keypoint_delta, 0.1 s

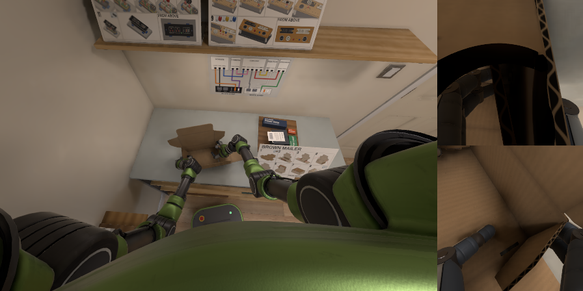R -38 939 467, -65 63 43, 27 -34 90, 54, tips 0 -29 143, 12 43 146, -12 43 147. L -237 939 393, -12 79 61, -98 0 -20, 23, tips 0 15 143, 12 -28 147, -12 -24 145. Base. Camera 965, 0 88 47, 100 0 0

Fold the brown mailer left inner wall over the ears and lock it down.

R498510496502504499504499507t500492502i500495500m500495500 L498503500514500502483501496t500493498i500516497m500506499 B500500500
